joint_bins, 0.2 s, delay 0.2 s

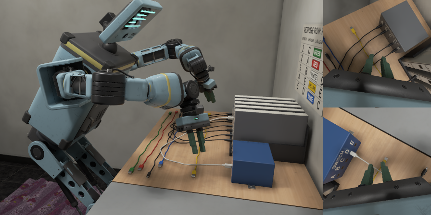R joints 133 44 -106 102 -108 87 -74, 584 -287 88, 29 -30 -91, -72 -69 0, 22. L joints 142 36 -110 104 -103 90 -67, 579 245 138, 33 36 -88, 74 -68 0, 22. Torso joints 333. Base. Camera 684 -1249 509, -23 94 -27, 97 24 1

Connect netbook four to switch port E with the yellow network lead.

123 115 126 115 129 147 167 51 121 137 121 118 123 137 150 51 128 128 128 128
